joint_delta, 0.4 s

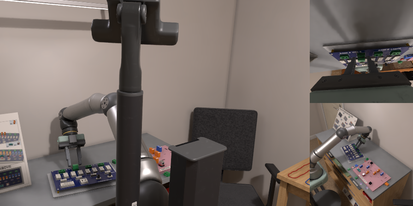R joints 16 53 26 67 -8 102 21, 554 7 50, -63 13 -77, -21 -98 0, 34. Torso joints 439. Base. Camera -529 463 625, 75 -61 -25, -62 -78 4

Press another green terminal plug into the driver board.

R498481501485508533502500
